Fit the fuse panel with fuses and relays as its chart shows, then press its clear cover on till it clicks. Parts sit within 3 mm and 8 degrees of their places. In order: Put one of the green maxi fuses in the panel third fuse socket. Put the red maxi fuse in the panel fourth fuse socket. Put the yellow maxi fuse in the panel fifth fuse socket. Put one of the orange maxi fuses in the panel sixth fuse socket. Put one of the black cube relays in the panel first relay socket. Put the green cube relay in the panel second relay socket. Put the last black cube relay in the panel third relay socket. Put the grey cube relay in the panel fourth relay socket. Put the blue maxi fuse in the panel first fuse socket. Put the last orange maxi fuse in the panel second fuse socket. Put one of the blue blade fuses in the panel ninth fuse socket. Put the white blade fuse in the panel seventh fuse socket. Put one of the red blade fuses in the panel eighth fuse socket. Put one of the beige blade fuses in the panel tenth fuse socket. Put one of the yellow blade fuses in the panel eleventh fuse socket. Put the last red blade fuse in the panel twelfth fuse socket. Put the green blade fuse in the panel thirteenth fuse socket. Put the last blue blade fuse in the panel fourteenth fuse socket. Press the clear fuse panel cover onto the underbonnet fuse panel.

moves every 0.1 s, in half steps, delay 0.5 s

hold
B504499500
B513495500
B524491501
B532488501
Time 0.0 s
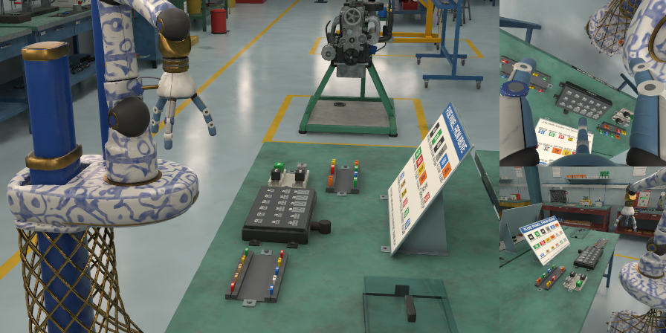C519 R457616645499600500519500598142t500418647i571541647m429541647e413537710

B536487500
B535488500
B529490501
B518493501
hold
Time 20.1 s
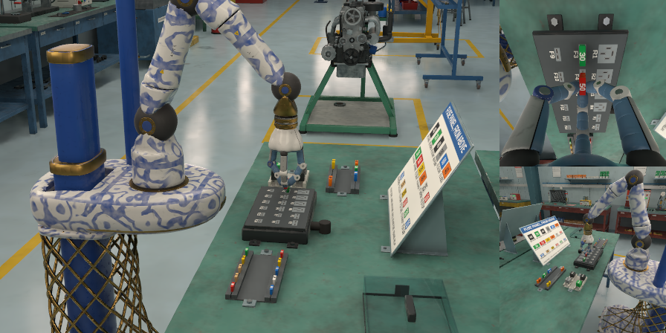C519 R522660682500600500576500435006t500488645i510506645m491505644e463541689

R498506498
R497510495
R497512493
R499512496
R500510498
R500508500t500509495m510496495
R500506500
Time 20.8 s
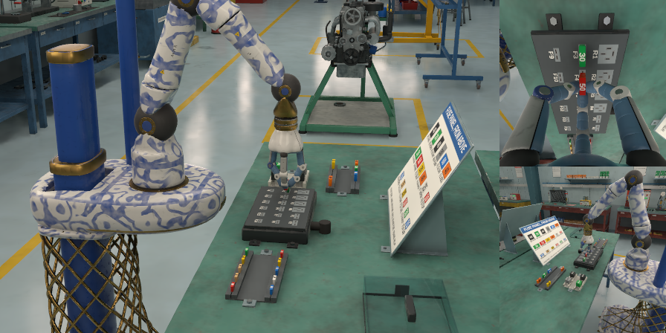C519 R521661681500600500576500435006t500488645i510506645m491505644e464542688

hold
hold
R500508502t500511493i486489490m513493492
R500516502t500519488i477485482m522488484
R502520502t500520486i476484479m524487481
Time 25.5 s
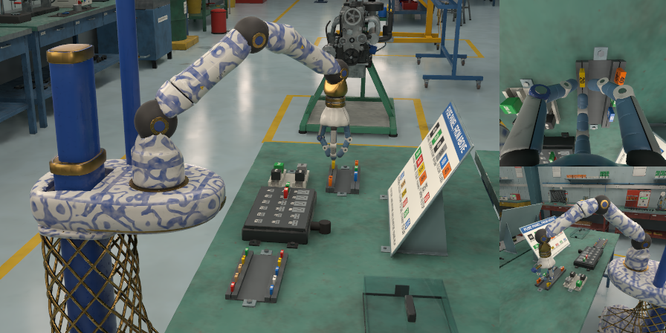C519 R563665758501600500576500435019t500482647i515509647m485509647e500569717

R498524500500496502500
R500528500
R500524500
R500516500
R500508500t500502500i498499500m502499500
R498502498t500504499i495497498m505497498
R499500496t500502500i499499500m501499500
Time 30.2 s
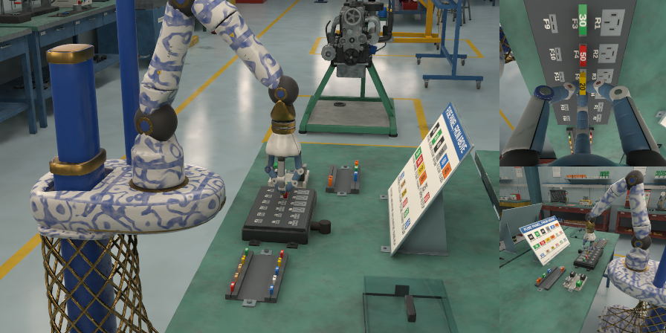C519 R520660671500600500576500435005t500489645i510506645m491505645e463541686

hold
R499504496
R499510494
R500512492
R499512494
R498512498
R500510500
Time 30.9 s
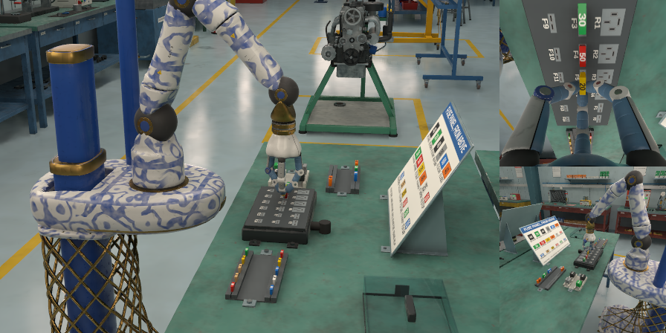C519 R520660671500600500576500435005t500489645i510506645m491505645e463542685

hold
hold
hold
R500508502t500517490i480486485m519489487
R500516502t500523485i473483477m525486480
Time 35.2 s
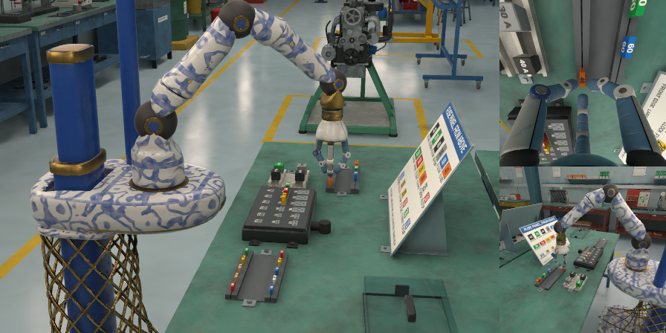C519 R556665720500600500576500435019t500483647i515508646m485509646e492557699

R498528500
R500524500
R500516500
R500508500t500502500i498499500m502499500
R498502498t500503499i496498499m504498499
R499500496t500502500i499500500m501499500
Rt500503498i496498498m504498498
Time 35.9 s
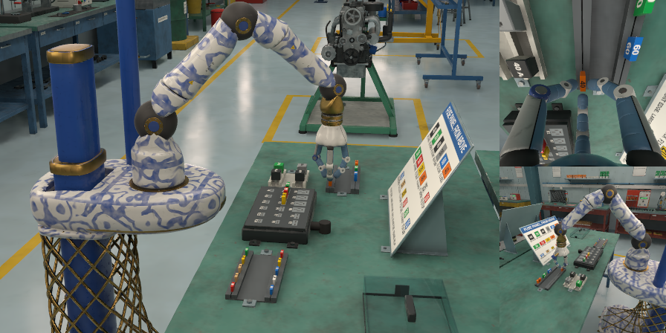C519 R556669720500600500576500435019t500483647i515508646m485509646e494559699

Rt500500501i500500501m499500501
Rt500501501i499500501m501499501
Rt500503501i498499501m502499501
Rt500503498i496498498m504498498
Rt500508496i490494494m510494494
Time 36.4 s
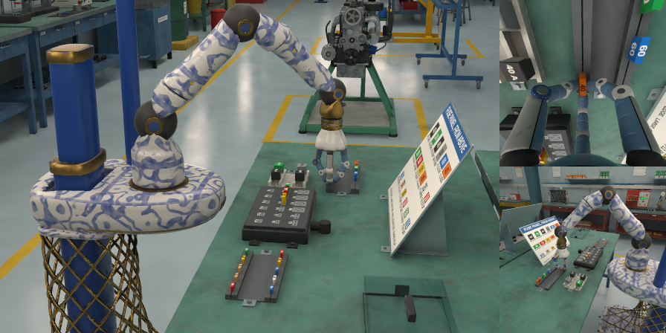C519 R556671720500600500576500435014t500485646i513507646m487508646e495559699

Rt500511495i486492492m514492492
R500492500t500510495
R500484498t500510495i487492493
R495468493i487492492
R489456483
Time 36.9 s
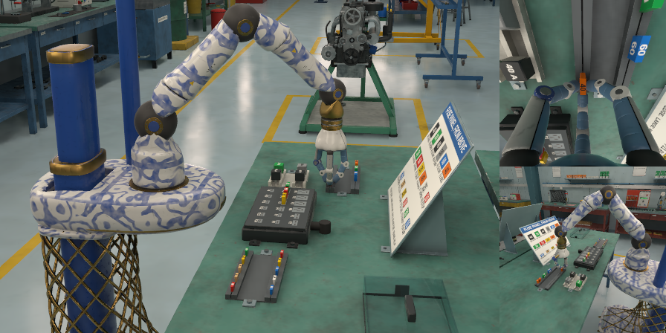C519 R556671720500600500576500435009t500487646i511507646m489506646e495559699

R476454462m513493492
R462460440t500510494i486491491
R453466426t500511494
R448470419m513492492
R447476416
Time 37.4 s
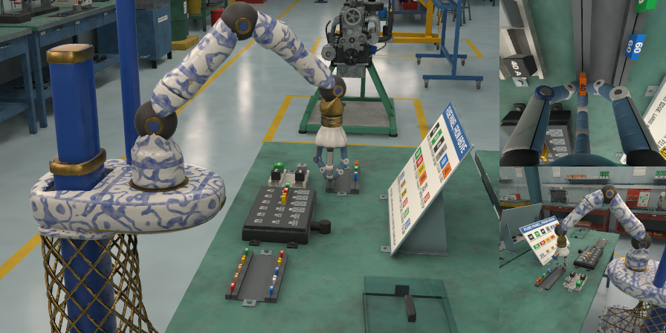C519 R555666719500600500576499435006t500489646i510506646m491505645e491556698

R445480414
R445482414
R445482414
R445486414
R445490414
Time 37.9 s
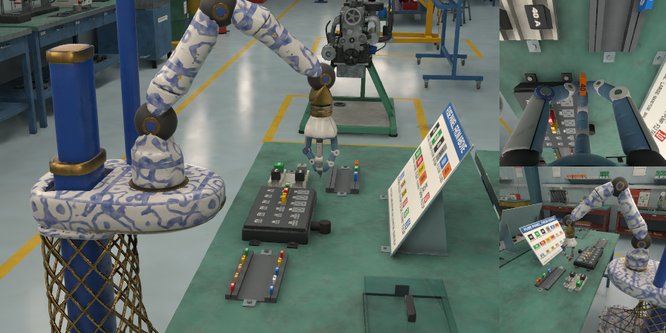C519 R544657701501600500576499435006t500489645i510506646m491505645e476546691

R445496414
R449502417
R460516434
R472530453
R485532474
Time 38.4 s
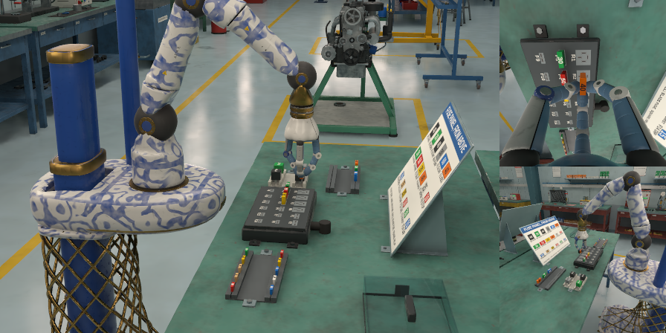C519 R529652678501600501576500435006t500489645i510506646m491505645e463541687

R494526490
R498518500i486490491m513493492
R500510500
R500504500
R500502500
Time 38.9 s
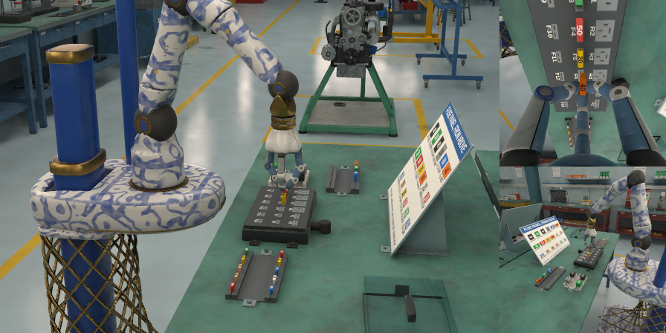C519 R518656661500600501576500435006t500489645i510506646m491505645e461541683

hold
hold
hold
R500506498
R499512496
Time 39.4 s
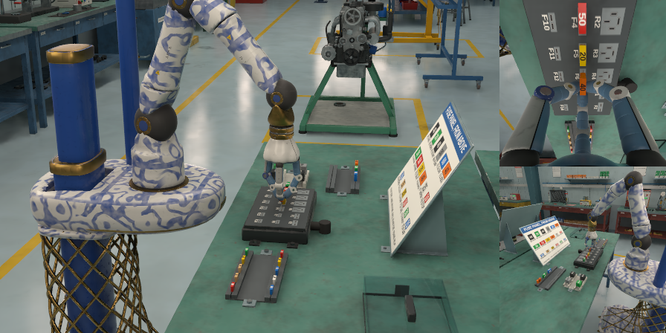C519 R518660661500600500576500435006t500489646i510506646m491505645e463542682

R499514494
R499512494
R500510498
R500508500
hold
R500504500
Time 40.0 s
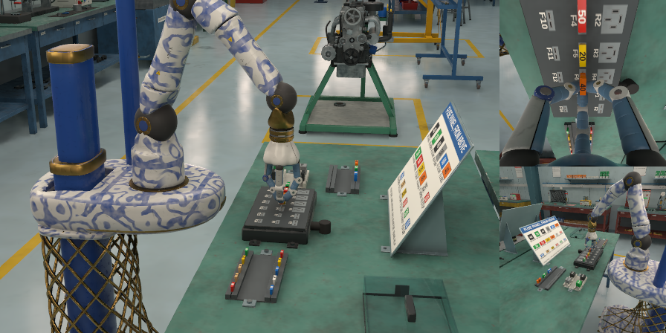C519 R518662660500600500576500435006t500489646i510506646m491505645e464543681

hold
hold
R500510502t500517490i479485483m521488485
R499516504t500522485i473482476m527485478
R500520502t500523485i472482476
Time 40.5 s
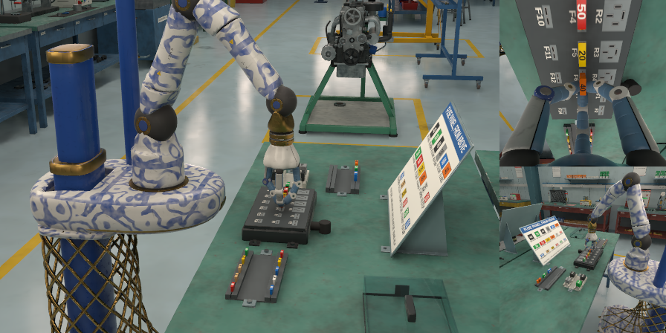C519 R518663659500600500576500435006t500489645i510506646m491505645e465543681

R500522502t500522486
R502520502i473481477m526484479
R502514502i472483477m527484477
hold
hold
R500506502t500512494i485491491m515491491
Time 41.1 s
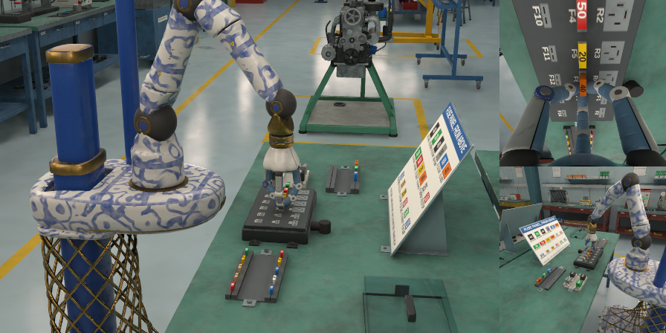C519 R518666659500600500576500435004t500490644i509506645m492505644e467544680

R502500502t500499500i500499500m501500500
R502498502i501500500m499500500
R502496502t500499499m499500499
R500486502t500499499i501500499m499500499
R499474504
R500464516
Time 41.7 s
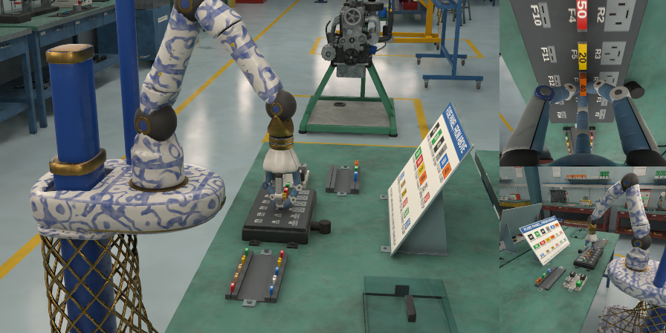C519 R518666660500600500576500435006t500489645i509507645m491506645e467544680

R500464535
R500472564t500498501i502501501m498501501
R501484588t500494502i506503502m495503502
R501492598t500488502i511506502m490506502
R499498598t500487501i511506501m489507501
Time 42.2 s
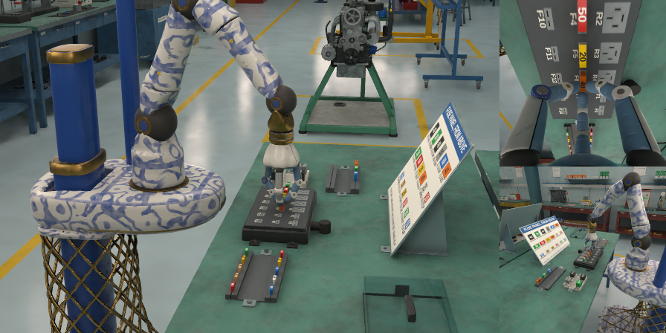C519 R518661661500600500576500436010t500487644i511507645m489506645e463542682

R499500596
R499502598i505502500m495503500
R501502598
R501504598
R501506598
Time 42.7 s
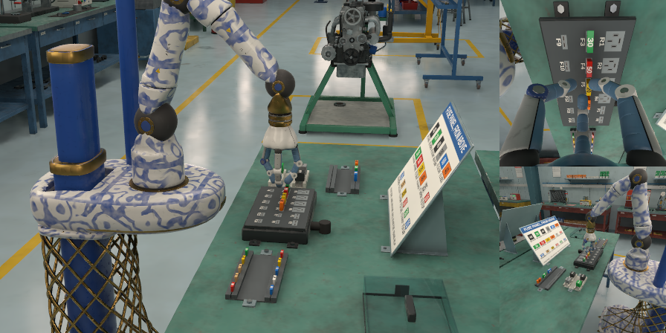C519 R518657683500600499576499435031t500476646i520512646m480511646e458540690

R499506598
R499508596
R499510594
R501510580
R498512563
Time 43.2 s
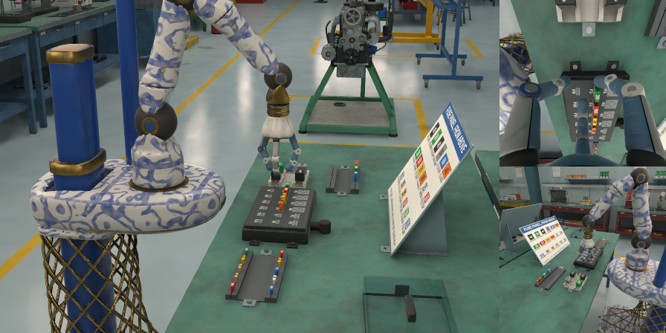C519 R518658709500600499576499435041t500472646i525514646m476514647e460540696

R500516539e525510506
R500518518502500500500
R501514506
R500508502
hold
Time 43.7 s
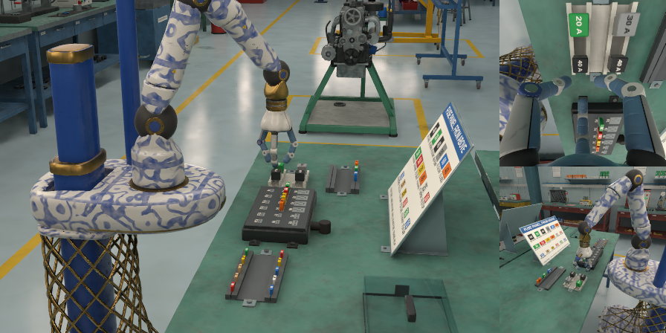C519 R518660731500600499576499435041t500472646i525514646m475514647e467542702

R500502498
hold
hold
hold
R500512502
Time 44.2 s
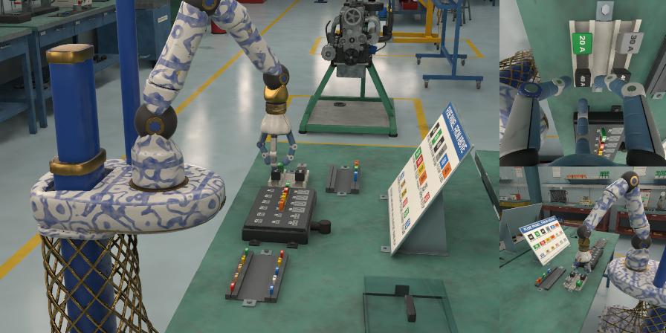C519 R518663734500600500576500435041t500472646i525514646m475514647e470544702

R501524504
R501528504
R500524502
R500516500
R500508500
hold
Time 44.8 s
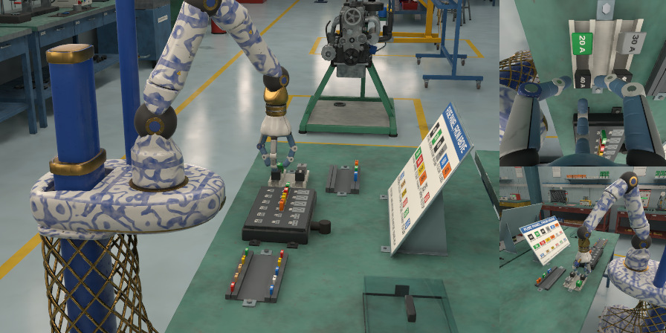C519 R518666734500600500576500435041t500472646i525514646m475514647e472545702

hold
Rt500502500i498499500m502499500
Ri496498499m504498499
Ri498499500m501499500
Rt500502499i496498499m503498499
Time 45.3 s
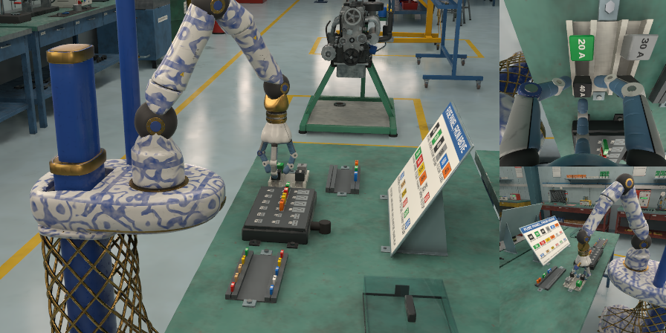C519 R518670735500600500576500435041t500472646i525514646m475514647e475546703

Rt500502500i499500500m501499500
Rt500507501i494497501m506496501
Rt500503500i499499500m501499500
Rt500502499i495497498m504498498
Rt500505496i490493494m508496495
Rt500508496i488492494m510494495
Rm509495496
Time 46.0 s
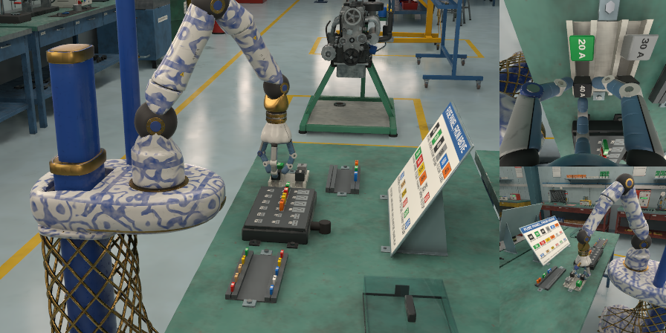C519 R518670735500600500576500435032t500476646i521512646m480512646e475546703

R500492500t500506498i492494497m505497498
R500482498
R503468488
R510458475
R522458448
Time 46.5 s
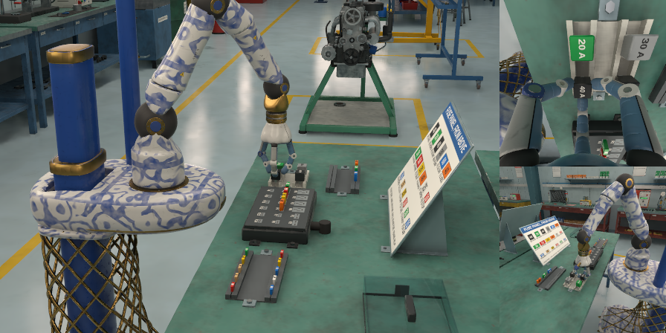C519 R518670735500600500576500435027t500477645i519512645m483509644e475546703

R532464423
R537472406
R539478398t500508498i491492496m507497498
R540484396t500509497i490491495m508497497
R539488398t500510496i489490494m510496496
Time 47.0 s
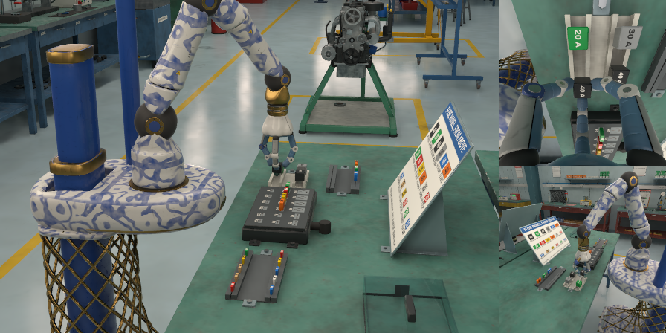C519 R520662729500600500576500435027t500477646i519512646m483509645e469543700

R534494413m509495496
R526500430
R516508456t500508497i490492495m506496497
R509516477t500506498i492493496m504498499
R504514493
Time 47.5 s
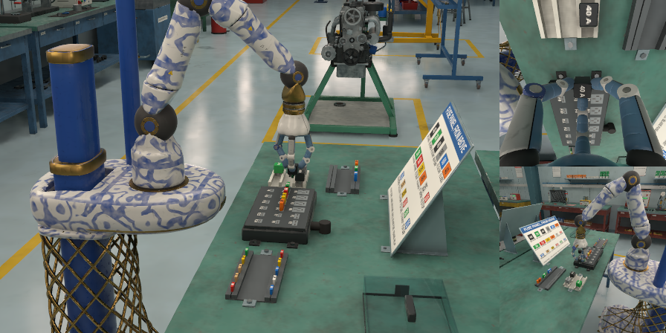C519 R530656703500600501576501435027t500477646i519511646m484509645e468543692

R500508498m504498498
hold
R500502502
hold
hold
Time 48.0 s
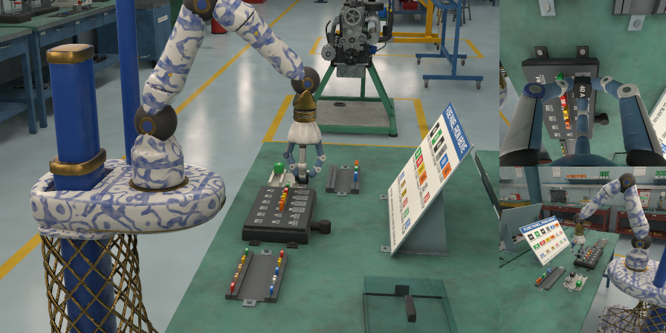C519 R535658692499600500576501435027t500477646i519511646m483509646e472545688

R500500500
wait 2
R500504498
R499510496t500507497i493492496m504497498
R499512494
R499510496
R498510498
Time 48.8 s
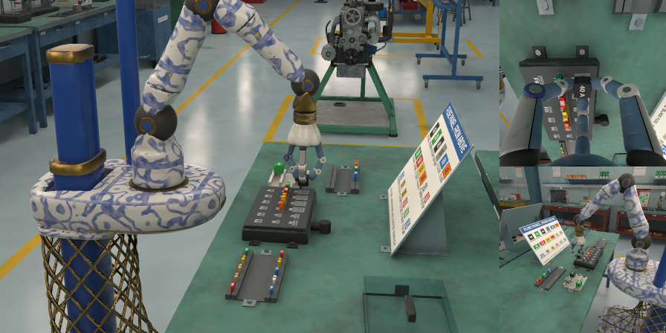C519 R534659692500600500576500435027t500477646i519511646m483509645e472545688

R500508500
R500506500
Rt500508497i491491495m505497498
Rt500510496i490491494m506497497
Rt500511496i489490494m507496497
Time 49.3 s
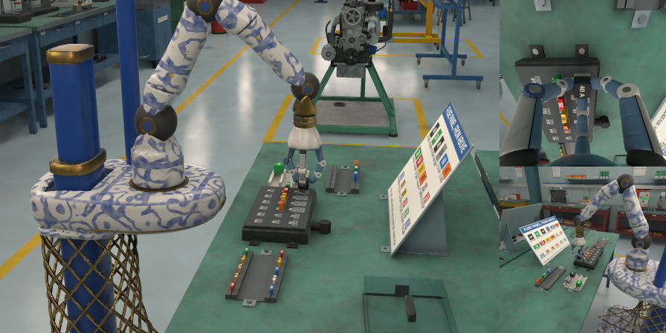C519 R534662691500600500576500435027t500476646i519511646m483509645e474545687

R500504500t500513494i485488491m510494495
R500510500t500521489i476483484m520488488
R498518498t500525486i471481479m524486484
R498524498t500525487i471480479
R498528500500500500500
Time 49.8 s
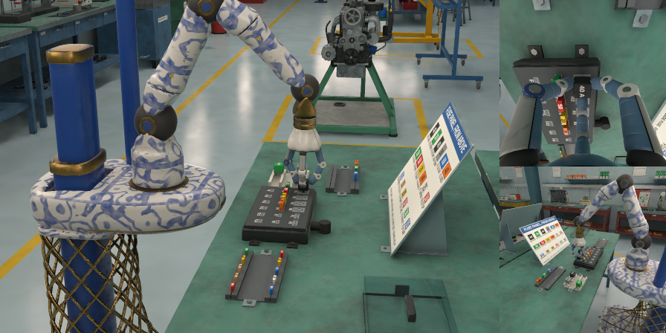C519 R534662691500600500576500435026t500477646i519510646m484509644e474546687

R500526500t500523488i470483480m525486483
hold
R500518500
hold
R500516500t500518492i477486487m520489488
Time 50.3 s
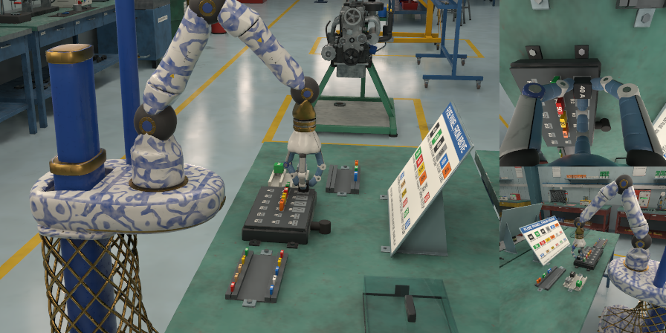C519 R534665691500600500576500435024t500478645i518510645m485508643e476546687

R500508500t500506498i492495497m507496497
R500500500t500499500i500500501m500500501
R500498500t500499500i501500500m499500500
R500496500t500499500i501500500m499500500
R500486500t500499499i501500499m499501499
R499472504
R496460518
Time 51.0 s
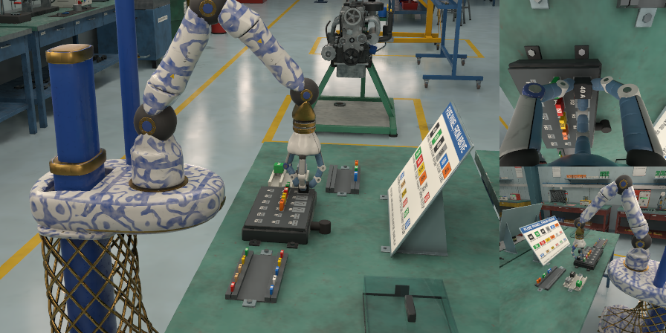C519 R534665691500600501576500435026t500478645i519512645m485509644e475546687

R491458539i501501500m497501500
R482470570t500498502i502501501m495502502
R477486593i503501501m495503502
R474498605t500498501i503501501m496503502
R474504609t500498501m497502502
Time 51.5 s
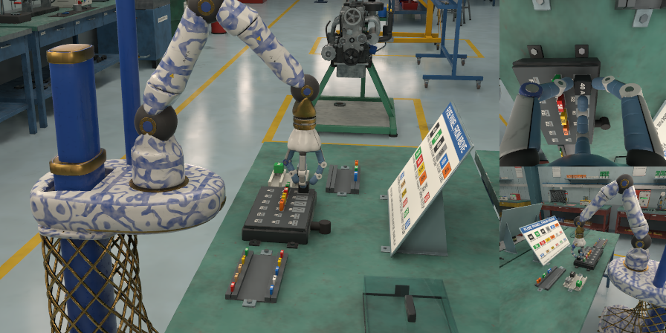C519 R534660692500600500576500435030t500475644i521512645m483510644e472544688

R474508609m498501501
R474510607
R474512605
R475514601
R478516587e525514524
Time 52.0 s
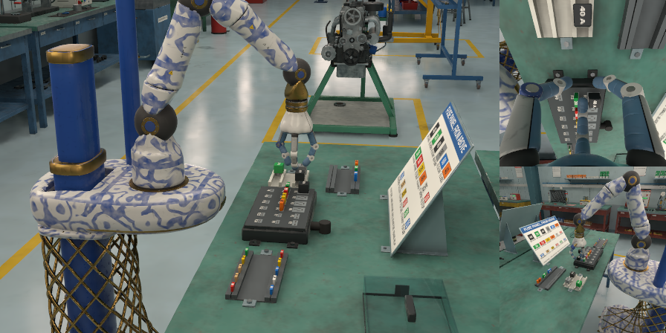C519 R529655713500600499576499435038t500473646i524514646m477513646e468542696

R483518568e524514520
R490520543
R495520523
R498516508
R500510500
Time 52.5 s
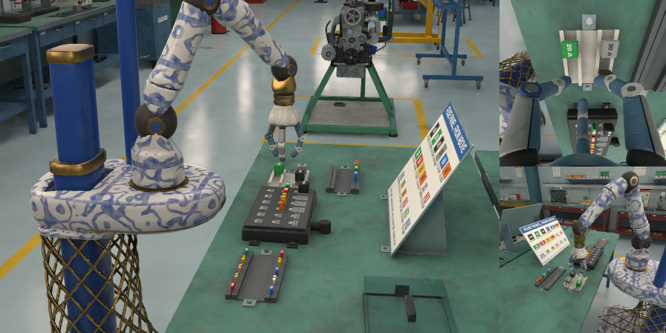C519 R522659741500600499576499435040t500472647i524514646m476514646e472545705

hold
R500502498
hold
hold
hold
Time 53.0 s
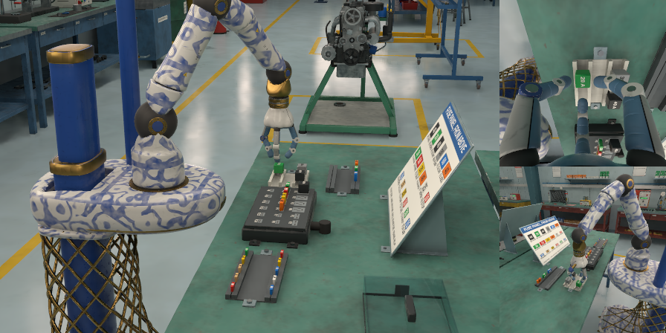C519 R520663750500600500576499435040t500472647i524514646m476514646e476547708

R500512500
R500524498
R500526498
R498522500
R498516500
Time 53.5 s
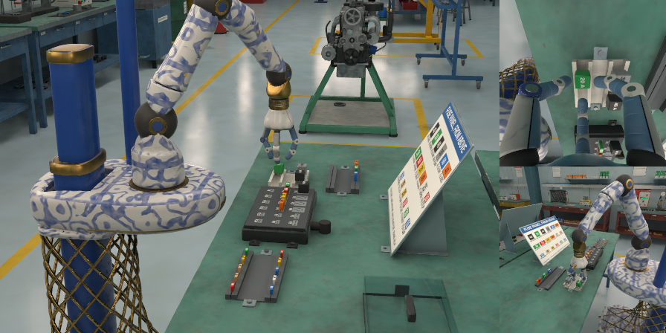C519 R520664749500600500576499435040t500472647i524514646m476514646e476547708

R500508500
hold
hold
Rt500502500i499499500m501499500
Rt500504499i496498499m504498499
